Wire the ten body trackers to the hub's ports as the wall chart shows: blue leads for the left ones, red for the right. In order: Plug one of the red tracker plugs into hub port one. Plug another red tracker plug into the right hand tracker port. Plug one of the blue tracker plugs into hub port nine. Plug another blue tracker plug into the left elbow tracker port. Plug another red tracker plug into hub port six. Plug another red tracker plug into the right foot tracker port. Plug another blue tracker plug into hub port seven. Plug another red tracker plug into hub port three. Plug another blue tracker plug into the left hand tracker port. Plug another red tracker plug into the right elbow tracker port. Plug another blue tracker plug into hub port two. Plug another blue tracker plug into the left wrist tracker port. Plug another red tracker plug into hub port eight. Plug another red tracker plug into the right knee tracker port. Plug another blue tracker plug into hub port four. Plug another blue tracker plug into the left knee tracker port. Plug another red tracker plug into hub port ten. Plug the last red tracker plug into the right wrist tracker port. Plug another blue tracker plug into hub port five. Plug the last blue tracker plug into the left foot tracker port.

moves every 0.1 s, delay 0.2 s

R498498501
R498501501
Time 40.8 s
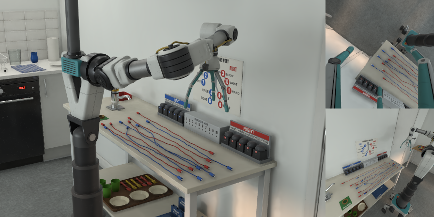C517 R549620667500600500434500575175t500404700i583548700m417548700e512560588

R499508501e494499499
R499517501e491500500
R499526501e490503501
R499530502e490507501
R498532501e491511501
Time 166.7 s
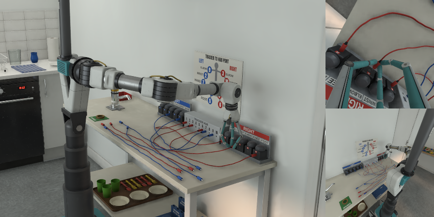C517 R588696742506599511431496572008t500485699i507504698m493505698e503609688

R499500501
hold
hold
R501498502500501500500t501516495i494490497m503491498
R504498503499502501500t501522491i486483491m513484492
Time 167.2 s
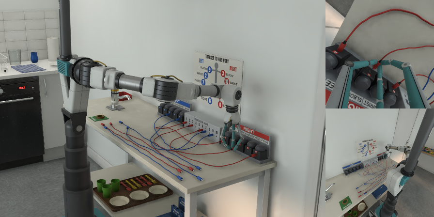C517 R589697742507599512431496572008t500485699i507504698m493505698e504608689

R505498504t501526489i481480488m517481490
R504498504t501526489
R503498504t501527489
R502498502500500499500t501527489
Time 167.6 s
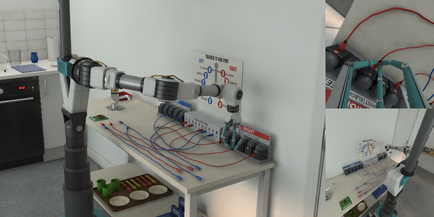C517 R590697743506599511432496573006t500486698i505504697m494504697e505609692

R502498503502499497500
R502499504503497495500t501527489i483480489m515482491
R502498504504496494500
R503498504505495493500t501531486i479477486m518480488
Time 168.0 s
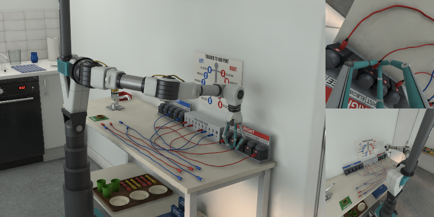C517 R591697744507599512432496573006t500486698i506504697m494504697e505609692

R503497505505495493500t501534484i475475483m521478486
R504497506505495493500t501536482i471473480m525476483
R505496508505496494500t501532485m524476484
R506496509504496495500t501532486i472472480
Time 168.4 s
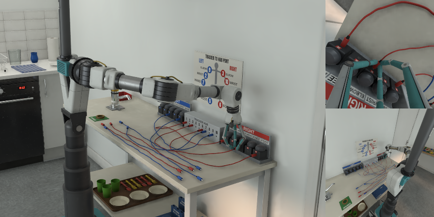C517 R592698744513598516428498570005t500487698i506504697m495504697e503609687

R506495510503497496500t501532486m523476485
R505496509502498497500
Rt501533485i472472480m521476485
hold
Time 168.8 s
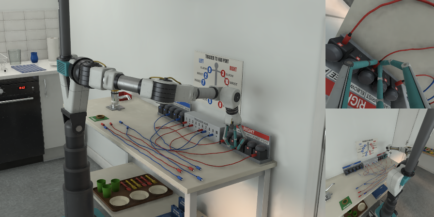C517 R593698745516597520426498567005t500486697i506504697m496504697e502610686

hold
R500496505t501533486i473471481m520476486
R497496503t500524491i473484485m526484485
R495496502t500508497i491494496m509495496
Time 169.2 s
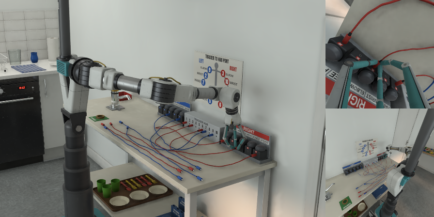C517 R593698745516597520426499567005t500486697i506504697m495503697e502610686

R494497501t500499500i501500500m500501500
R493497500t500499500i502500500m499500500
R493497500t500499500i502501500m498501500
R494495499t500501499i502501500
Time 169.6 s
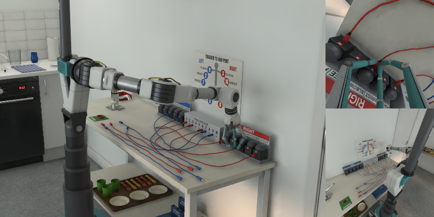C517 R592697745517596521426499567009t500482698i506505697m495504697e501610684

R494492499
R493482497
R489473495500501500500t500499499i503501500m497502500
R485466491500505500500t500497501i507504501m493504501
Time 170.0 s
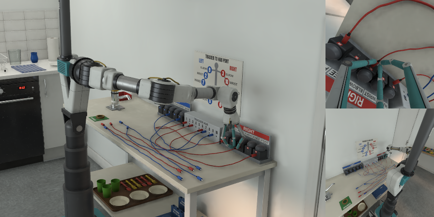C517 R591695745517596521425499567011t500483697i508505697m494505697e500609682

R480465487499511501500i508504502m491505502
R475472484499520502500t500498502m492504502
R472482481498529503500i504502501
R470490480499535504500
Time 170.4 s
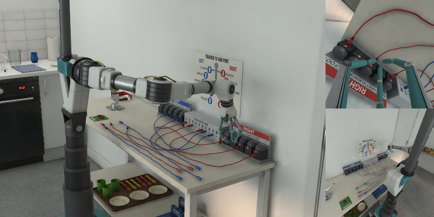C517 R586685741519596519433499574025t500480698i516509699m485510699e495606675

R470495479499538504500m499500500
R470497478499540504500m499500500e485496483
R470498478499541504500
R470498478500541504500
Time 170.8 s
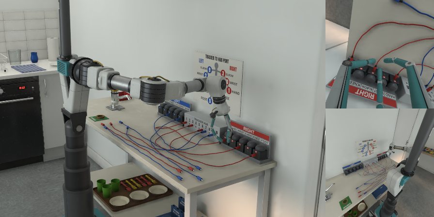C517 R577683733520597509467498595028t500479699i518511699m483510699e490605669

R469499478501541505500
R470499478501541504500
R470498477501541504500
R470498477502540504500
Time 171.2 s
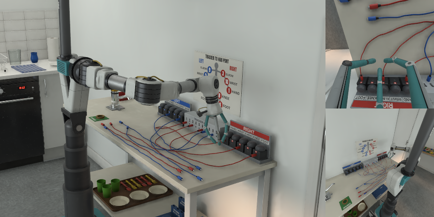C517 R567683725518598501513497599029t500479699i518511699m482510699e485604664

R470498476503540504500
R470498476503541504500
R471499477503540503500
R471504477503536503500
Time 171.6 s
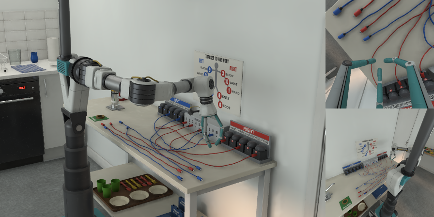C517 R558683717513599496555496583029t500479699i518511699m482510699e479604659

R472511478502530502500
R473521479502521501500
R475529481501513501500
R480529485
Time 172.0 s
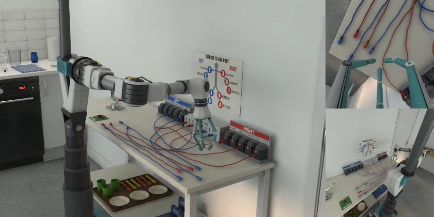C517 R550685711509599495579495561029t500479699i518511699m482510699e474603655

R485523490
R491514494e495502496
Re498503498
hold
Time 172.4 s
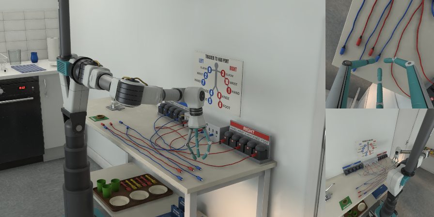C517 R544695705508600495584496554029t500479699i518511699m482510699e469602651

hold
hold
R499503501
R499508501
R499516501
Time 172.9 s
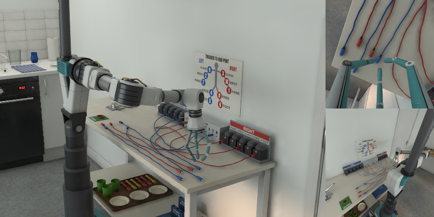C517 R544696705508600495584496554029t500479699i518511699m482510699e468603651

R499520501
R498521501
R499518500
R499513500
